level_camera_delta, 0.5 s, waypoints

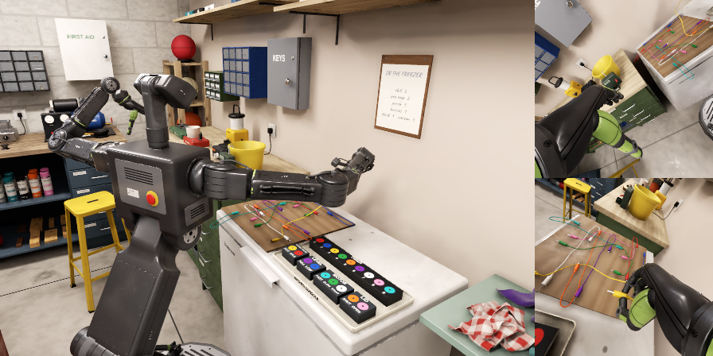R 251 540 1239, -17 98 -8, -41 1 91, 0, tips 18 34 106, 19 55 108, 6 44 63, -10 42 56, -22 41 51. L -537 320 1466, -1 100 -1, -86 -1 -50, 96, tips 15 12 123, 21 -106 124, 4 -106 125, -13 -107 122, -28 -104 102. Base. Camera 686, 0 34 94, 100 0 0

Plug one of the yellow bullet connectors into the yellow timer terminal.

R500493500501500498499t500507496i501493496m500500500r499502499l501499500 L500500500500500500500 B500500500
